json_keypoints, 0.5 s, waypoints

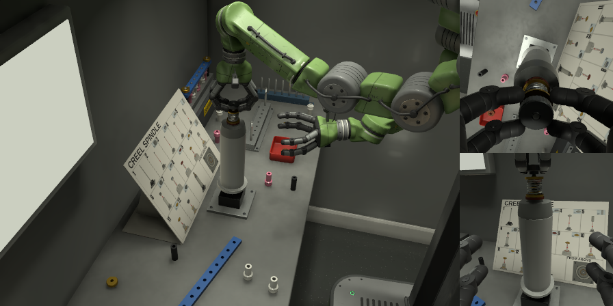R 465 -40 1030, 98 18 -9, 18 -98 0, 112, tips 18 -64 146, 18 64 147, -18 64 147, -18 -64 146. L 607 -11 1114, 0 0 -100, 98 19 0, 23, tips 18 20 131, 18 -19 130, -18 -18 130, -18 19 131. Base. Camera 415 1080 1812, 14 -78 -61, -98 -19 1
{"right": {"points": [347.3, -61.7, 1040.5, 453.1, 24.6, 1029.4, 476.7, -105.3, 1029.8], "thumb": [18.5, -64.3, 146.2], "index": [18.4, 63.7, 146.8], "middle": [-18.4, 64.0, 146.6], "ring": [-18.4, -64.0, 146.4]}, "left": {"points": [607.3, -11.2, 1234.1, 628.2, -7.5, 1114.1, 586.4, -15.5, 1114.1], "thumb": [18.3, 19.6, 130.5], "index": [18.4, -19.0, 130.3], "middle": [-18.4, -18.5, 130.1], "ring": [-18.4, 18.7, 130.6]}, "base": [0.0, 0.0, 0.000]}

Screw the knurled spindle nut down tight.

{"right": {"points": [347.0, -61.6, 1040.6, 452.8, 24.7, 1029.6, 476.4, -105.2, 1030.1], "thumb": [18.4, -63.6, 146.2], "index": [18.4, 63.3, 146.8], "middle": [-18.4, 64.6, 146.6], "ring": [-18.4, -64.1, 146.3]}, "left": {"points": [606.8, -11.3, 1234.4, 612.8, 9.0, 1114.4, 600.8, -31.6, 1114.4], "thumb": [18.3, 19.3, 130.0], "index": [18.4, -18.5, 130.4], "middle": [-18.4, -18.3, 130.2], "ring": [-18.4, 18.7, 130.7]}, "base": [-0.2, 0.0, 0.000]}
